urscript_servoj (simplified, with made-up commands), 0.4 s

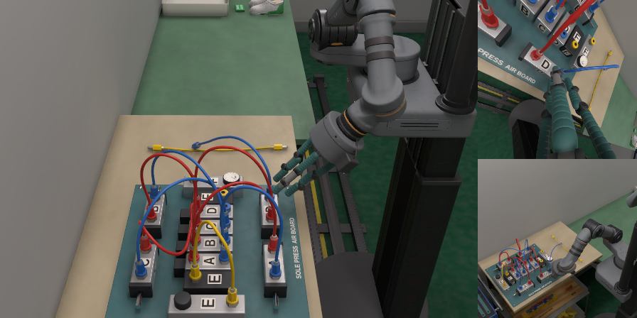R joints 8 -104 44 95 -63 70 21, 354 361 84, 61 -7 -79, 79 -7 61, 32. Torso joints 858. Base. Camera 450 1322 853, 0 -81 -59, -100 -1 1
servoj([0.1329, -1.8106, 0.7594, 1.6593, -1.1059, 1.2279, 0.3682])
rq_move(192)
set_torso([0.858])
set_base([0.000, 0.000, 0.0000])

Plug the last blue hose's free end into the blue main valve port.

servoj([0.3573, -1.8862, 0.4308, 1.9829, -0.9387, 0.8469, 0.0224])
